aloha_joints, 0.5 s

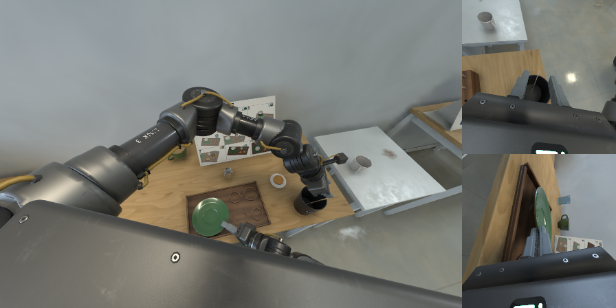R joints 0 29 -70 116 -2 -20 -80, 240 60 909, 30 88 -36, 12 34 93, 5. L joints 80 -12 -101 88 -35 -14 -89, 401 -276 1056, 2 -71 -71, -100 -2 0, 40. Torso joints 879. Base. Head 11 54. Camera 121 14 1565, 57 12 -81, 20 -98 0
[1.403, -0.201, -1.759, 1.534, -0.611, -0.246, -1.551, 0.36, 0.005, 0.504, -1.230, 2.031, -0.036, -0.347, -1.388, 0.04, 0.879, 0.000, 0.000, 0.000, 0.199, 0.949]

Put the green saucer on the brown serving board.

[1.403, -0.201, -1.759, 1.533, -0.611, -0.246, -1.551, 0.36, 0.034, 0.461, -1.237, 2.034, -0.070, -0.517, -1.358, 0.00, 0.879, 0.000, 0.000, 0.000, 0.198, 0.949]
